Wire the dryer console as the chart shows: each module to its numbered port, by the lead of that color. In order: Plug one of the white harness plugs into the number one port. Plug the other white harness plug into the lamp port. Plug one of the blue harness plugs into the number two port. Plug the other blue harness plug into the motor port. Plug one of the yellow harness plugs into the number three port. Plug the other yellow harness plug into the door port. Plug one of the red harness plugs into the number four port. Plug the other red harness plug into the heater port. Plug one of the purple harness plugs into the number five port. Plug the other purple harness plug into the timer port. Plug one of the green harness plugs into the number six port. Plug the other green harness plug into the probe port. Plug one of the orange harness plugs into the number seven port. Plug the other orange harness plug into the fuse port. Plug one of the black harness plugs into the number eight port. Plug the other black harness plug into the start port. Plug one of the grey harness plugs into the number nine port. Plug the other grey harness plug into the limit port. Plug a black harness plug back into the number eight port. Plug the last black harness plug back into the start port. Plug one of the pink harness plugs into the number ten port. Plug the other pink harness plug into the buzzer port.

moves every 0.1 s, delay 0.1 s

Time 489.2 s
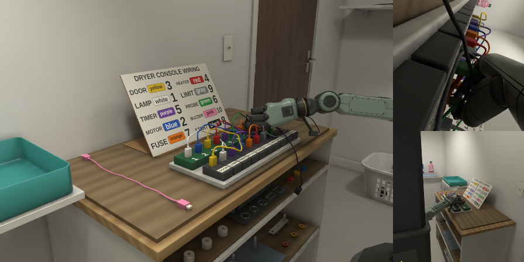C518 R546580519425533558436490423001t515543647i521572649m509554576r487552568e693558502

R500501500501500499500
R501497500502499498500
R501495501503498498500
R500494501503498498500
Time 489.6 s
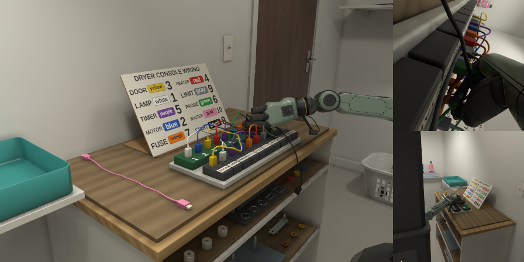C518 R546579519425534558437492423001t516543648i521572649m509554576r487552568e693558502

hold
R500498501
hold
hold
